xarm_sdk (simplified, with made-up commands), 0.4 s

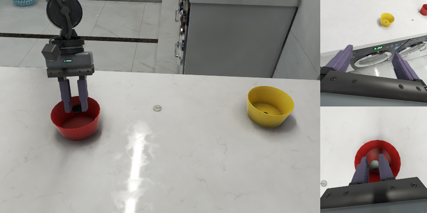R 653 -490 1236, 46 -9 -88, -19 -98 0, 26. L 502 356 1452, 57 -54 -62, -69 -72 -1, 94. Base. Camera 1155 -454 1677, -69 24 -69, 31 95 2
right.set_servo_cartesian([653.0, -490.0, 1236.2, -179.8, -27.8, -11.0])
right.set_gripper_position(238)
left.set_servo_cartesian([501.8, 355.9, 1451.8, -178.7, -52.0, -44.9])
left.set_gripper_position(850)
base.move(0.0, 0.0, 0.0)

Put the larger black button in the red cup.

right.set_servo_cartesian([656.8, -496.5, 1186.7, -180.0, -28.0, -10.8])
right.set_gripper_position(5)
left.set_servo_cartesian([501.7, 356.0, 1451.8, -178.7, -51.9, -44.9])
base.move(-0.2, 0.1, 0.0)
